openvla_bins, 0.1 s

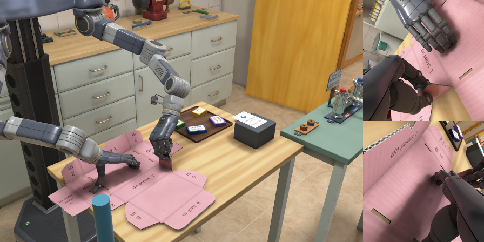R -217 198 1181, 18 91 36, 61 -39 69, 96, tips 15 -37 105, 21 130 107, 4 130 108, -13 131 105, -30 124 84. L -55 119 1215, 21 93 30, 65 -36 67, 1, tips 15 -35 125, 24 -51 126, 7 -51 125, -10 -40 66, -21 -39 59. Base. Camera 741, 1 -88 -48

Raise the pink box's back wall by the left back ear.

128 128 128 128 128 128 255 128 128 128 128 128 128 128 129 128 128 128 128 128 128 128 124 124 130 121 132 122 2 128 125 126 128 130 127 128 130 126 128 128 127 128 128 126 128 128 128
